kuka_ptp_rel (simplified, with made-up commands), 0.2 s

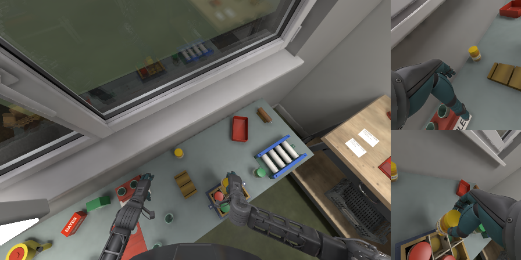R joints -13 50 -62 126 -29 -75 94, 225 -177 970, -1 0 -100, 97 -24 0, 44, tips 15 16 124, 24 75 125, 6 76 125, -10 42 56. L joints -57 12 -4 125 -9 -32 20, 202 241 953, 0 0 -100, -100 0 0, 96, tips 15 12 123, 21 -106 124, 4 -106 125, -13 -107 122. Torso joints 635. Base. Head 0 69. Camera 216 0 1773, 36 0 -93, 0 -100 0

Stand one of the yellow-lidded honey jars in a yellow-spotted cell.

R: PTP_REL {A1 -3.23, A2 2.12, A3 -1.06, A4 0.06, A5 -3.77, A6 1.07, A7 3.61}
R: GRIP(29.3)
L: PTP_REL {A1 0.02, A2 0.01, A3 0.00, A4 0.07, A5 0.01, A6 -0.07, A7 -0.01}
